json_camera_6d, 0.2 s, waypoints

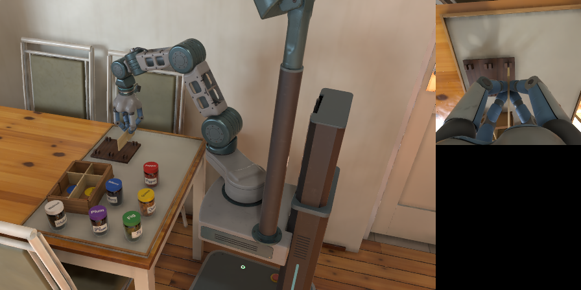R -354 -66 1599, -5 84 55, 48 50 -72, 4, tips 0 -11 156, 12 0 156, 0 12 156, -11 0 157. Base. Camera 951, 4 -84 -55
{"arm": {"position": [-0.354, -0.066, 1.599], "rotation": [0.876, -0.230, 0.423, 0.479, 0.499, -0.722], "gripper": 0.004, "thumb": [0.000, -0.011, 0.156], "index": [0.012, 0.000, 0.156], "middle": [0.000, 0.012, 0.156], "ring": [-0.011, 0.000, 0.157]}, "base": [0.000, 0.000, 0.000]}

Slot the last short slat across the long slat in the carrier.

{"arm": {"position": [-0.364, -0.058, 1.566], "rotation": [0.940, -0.148, 0.306, 0.338, 0.521, -0.784], "gripper": 0.000, "thumb": [0.000, 0.013, 0.139], "index": [-0.023, 0.000, 0.129], "middle": [0.000, -0.023, 0.128], "ring": [0.025, 0.000, 0.128]}, "base": [0.000, 0.000, 0.000]}
